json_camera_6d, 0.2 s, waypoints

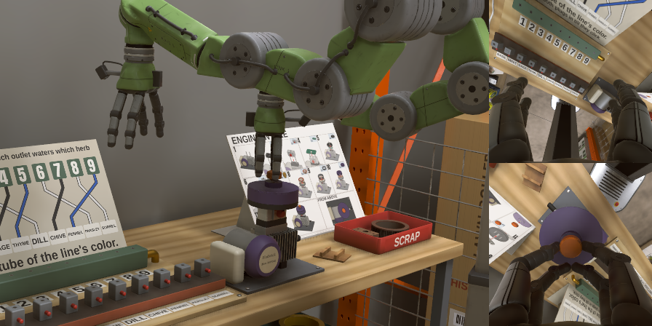R 50 20 1833, -5 98 21, 3 21 -98, 27, tips 18 -21 147, 18 22 147, -18 9 143, -18 -7 143. L -217 -55 1641, -6 98 21, 30 -18 94, 126, tips 18 74 147, 18 -74 147, -18 -74 147, -18 74 147. Base. Camera 635, 5 -98 -21
{"right": {"position": [0.050, 0.020, 1.833], "rotation": [0.998, 0.044, 0.037, 0.027, 0.211, -0.977], "gripper": 0.027, "thumb": [0.018, -0.021, 0.147], "index": [0.018, 0.022, 0.147], "middle": [-0.018, 0.009, 0.143], "ring": [-0.018, -0.007, 0.143]}, "left": {"position": [-0.217, -0.055, 1.641], "rotation": [-0.951, -0.115, 0.287, 0.304, -0.182, 0.935], "gripper": 0.126, "thumb": [0.018, 0.074, 0.147], "index": [0.018, -0.074, 0.147], "middle": [-0.018, -0.074, 0.147], "ring": [-0.018, 0.074, 0.147]}, "base": [0.000, 0.000, 0.000]}

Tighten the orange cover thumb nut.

{"right": {"position": [0.052, 0.018, 1.842], "rotation": [0.863, 0.148, -0.483, -0.502, 0.155, -0.851], "gripper": 0.013, "thumb": [0.018, -0.014, 0.145], "index": [0.018, 0.012, 0.144], "middle": [-0.018, 0.013, 0.144], "ring": [-0.018, -0.012, 0.144]}, "left": {"position": [-0.217, -0.054, 1.641], "rotation": [-0.951, -0.114, 0.287, 0.305, -0.183, 0.935], "gripper": 0.126, "thumb": [0.018, 0.074, 0.147], "index": [0.018, -0.074, 0.147], "middle": [-0.018, -0.074, 0.147], "ring": [-0.018, 0.074, 0.147]}, "base": [0.000, 0.000, 0.000]}
